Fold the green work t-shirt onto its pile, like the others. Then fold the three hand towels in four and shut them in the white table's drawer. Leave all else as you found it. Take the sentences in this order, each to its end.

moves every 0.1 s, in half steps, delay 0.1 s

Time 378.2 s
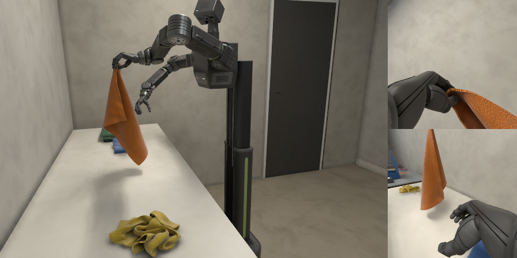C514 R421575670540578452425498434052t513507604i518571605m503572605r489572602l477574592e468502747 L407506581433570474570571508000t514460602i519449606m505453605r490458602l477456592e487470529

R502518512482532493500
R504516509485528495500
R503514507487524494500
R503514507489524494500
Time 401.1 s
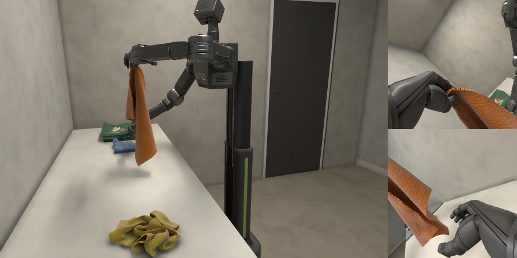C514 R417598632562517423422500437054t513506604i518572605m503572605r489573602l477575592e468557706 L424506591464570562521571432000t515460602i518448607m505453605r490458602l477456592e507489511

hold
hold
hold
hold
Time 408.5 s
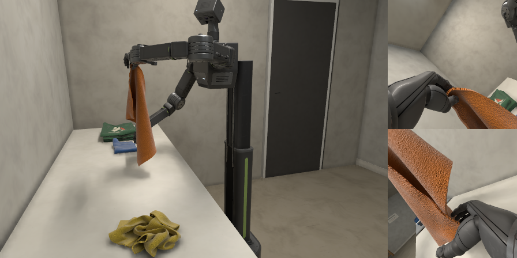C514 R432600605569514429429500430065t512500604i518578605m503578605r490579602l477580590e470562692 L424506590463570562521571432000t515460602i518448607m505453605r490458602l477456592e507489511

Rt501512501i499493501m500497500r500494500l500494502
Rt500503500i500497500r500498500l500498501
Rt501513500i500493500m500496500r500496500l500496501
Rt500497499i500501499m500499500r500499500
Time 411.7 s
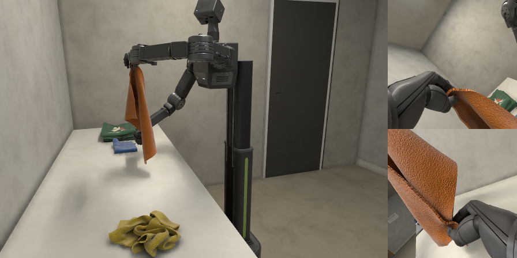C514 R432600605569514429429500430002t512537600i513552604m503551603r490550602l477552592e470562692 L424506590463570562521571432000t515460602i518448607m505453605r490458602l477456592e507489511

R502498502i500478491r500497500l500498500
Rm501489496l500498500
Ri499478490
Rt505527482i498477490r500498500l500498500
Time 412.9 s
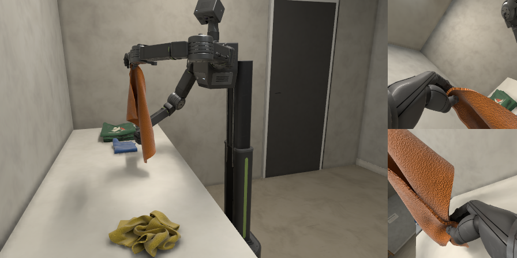C514 R432600605569514429429500430000t514538601i520551605m504551605r490544602l476546592e471562693 L424506590463570562521571432000t515460602i518448607m505453605r490458602l477456592e507489511

hold
Ri496476489
hold
Rr500499500
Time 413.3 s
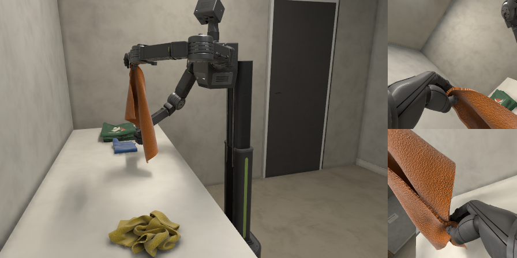C514 R432600606569514429429500430000t514538601i520550606m504551605r490544602l476546592e471562693 L424506590463570562521571432000t515460602i518448607m505453605r490458602l477456592e507489511

Rt505530480m500488494l500499500
hold
hold
Rm500487494
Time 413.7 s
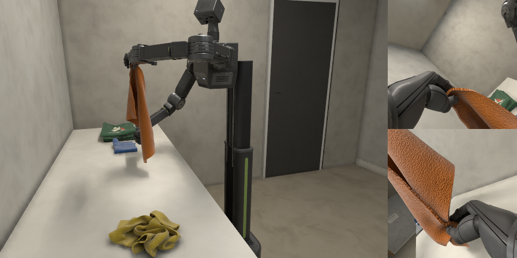C514 R432600606569514429429500430000t513538602i519550606m504550605r490543602l476545592e471562693 L424506590464570562521571432000t515460602i518448607m505453605r490458602l477456592e507489511

hold
hold
Ri497475488
hold
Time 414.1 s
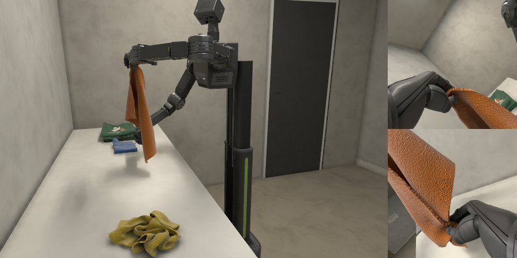C514 R432600606569514429429500430000t513538602i519550606m504550605r490543602l476545592e471562693 L424506590463570562521571432000t515460602i518448607m505453605r490458602l477456592e507489511

Rt505531479
Rr500499500
hold
hold
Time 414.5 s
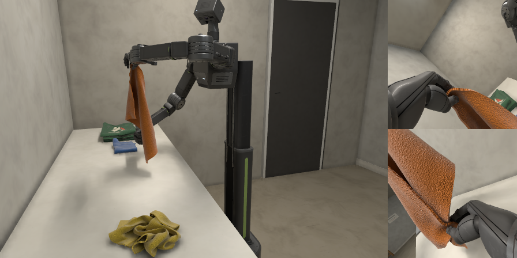C514 R432600606569514429429500430000t513538602i519550606m504550605r490543602l476545592e471562693 L424506590463570562521571432000t515460602i518448607m505453605r490458602l477456592e507489511

hold
hold
hold
hold
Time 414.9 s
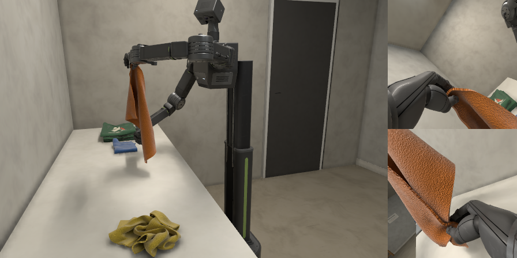C514 R432600606569514429429500430000t513538602i519550606m504550605r490542602l476545592e471562693 L424506590463570562521571432000t515460602i518448607m505453605r490458602l477456592e507489511

hold
hold
hold
hold
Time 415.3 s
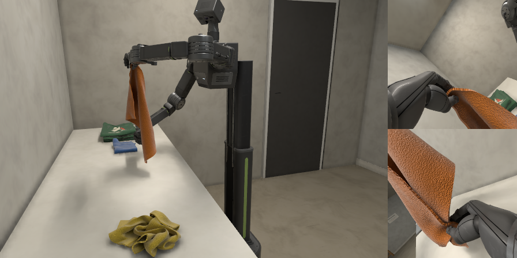C514 R432600606569514429429500430000t513538602i519550606m504550605r490542602l476545592e471562693 L424506590463570562521571432000t515460602i518448607m505453605r490458602l477456592e507489511

hold
hold
hold
hold
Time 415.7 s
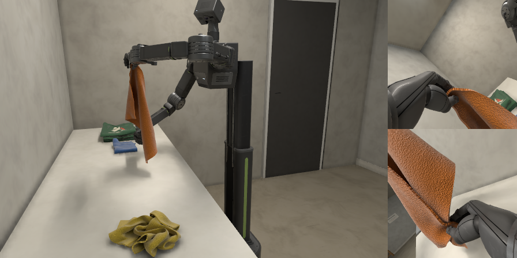C514 R432600606569514429429500430000t513538602i519550606m504550605r490542602l476545592e471562693 L424506590463570562521571432000t515460602i518448607m505453605r490458602l477456592e507489511

hold
hold
hold
Rt504526484i498478490m500489495
Rt503521489i498482492m500491496
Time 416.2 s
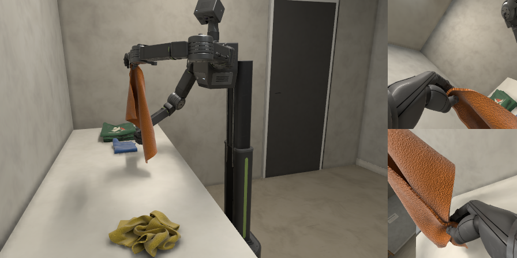C514 R432600606569514429429500430000t513538602i519550606m504550605r490542602l476545592e471562693 L424506590463570562521571432000t515460602i518448607m505453605r490458602l477456592e507489511

Rt503519490i498483493
Rt502510496i499488496m501494498r499503500l500502500
Rt501495501i500498498m501501499r500507500l500507500
Rt501489503i501502500m501503500l500507500
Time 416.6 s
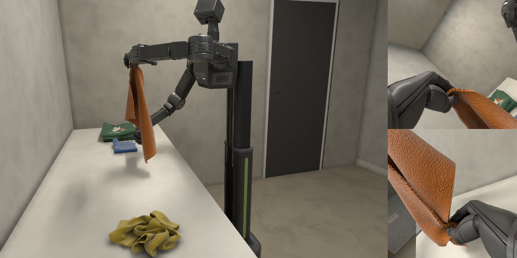C514 R432600606569514429429500430001t512537602i517551606m503550606r490544602l476546592e471562693 L424506590463570562521571432000t515460602i518448607m505453605r490458602l477456592e507489511

R502498502500498500500t501488502i501502499r500508500
Rt501490502m500502500l500505500
Rt500496501
Rt500500501
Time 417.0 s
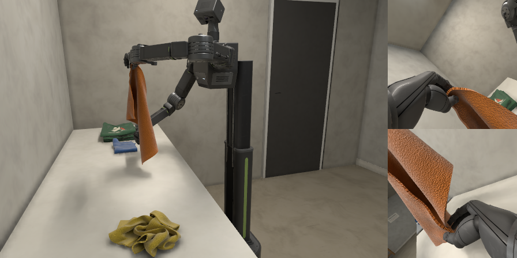C514 R432600606570514430429500429015t513525605i518553605m504553605r490552602l476553592e470562692 L424506590463570562521571432000t515460602i518448607m505453605r490458602l477456592e507489511

Rt500498500i500504500m500503500r500504500l500504500
hold
hold
hold
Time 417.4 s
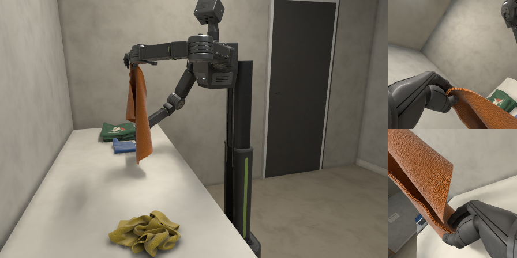C514 R432600606570514430429500429020t513523605i518556605m504555605r489556602l476557592e470562692 L424506590463570562521571432000t515460602i518448607m505453605r490458602l477456592e507489511

Rt500496500i500504500m500504500r500504500l501504500
hold
hold
hold
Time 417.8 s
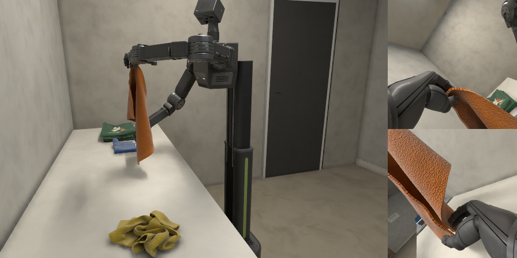C514 R432600606570514430429500429027t513520605i518560605m504559605r489560602l477561592e470562692 L424506590464570562521571432000t515460602i518448607m505453605r490458602l477456592e507489511

Rt500496500i500503500m500504500r500504500l500504500
Ri500503500
hold
hold
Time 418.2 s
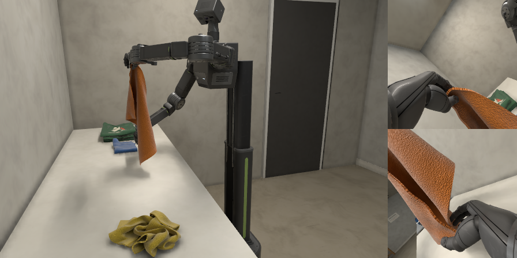C514 R432600606570514430429500429034t512516605i518563605m504563605r489563602l477565592e470562692 L424506590463570562521571432000t515460602i518448607m505453605r490458602l477456592e507489511

hold
hold
Rt500497500i500503500m500502500r500502500l500503500
hold
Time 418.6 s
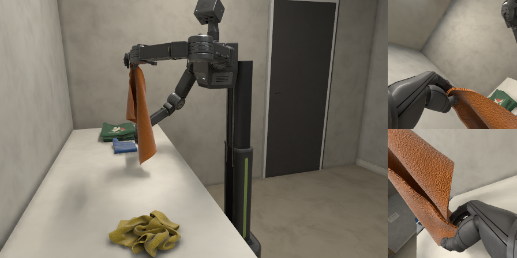C514 R432600606570514430429500429035t512515605i518563605m503563605r489564602l477565592e470562692 L424506590464570562521571432000t515460602i518448607m505453605r490458602l477456592e507489511

R500498502t500498500m500502500
hold
R499498504m500501500r500501500
R496500509
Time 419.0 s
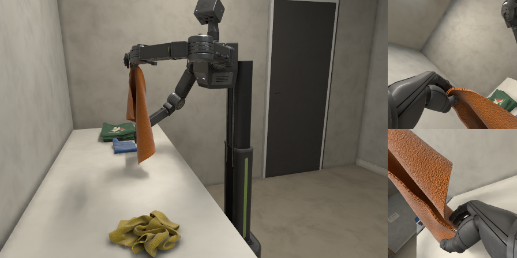C514 R432600606570514430429500429040t512513605i518566605m503565605r489566602l477568592e470562692 L424506590464570562521571432000t515460602i518448607m505453605r490458602l477456592e507489511

R492500514t500499500
R488498521
R485498525l500501500
R481498530
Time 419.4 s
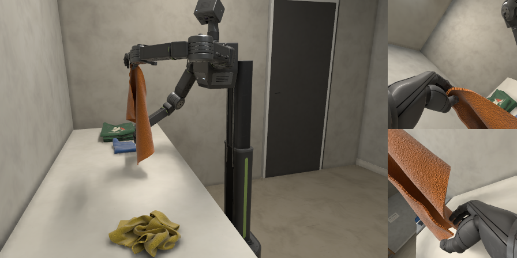C514 R430600608570514430429500429041t512513605i518566605m503566605r489566602l477568592e470562692 L424506590463570562521571432000t515460602i518448607m505453605r490458602l477456592e507489511

R481498530i500501500m500501500r500501500
R481498528
R484498523
R488498521
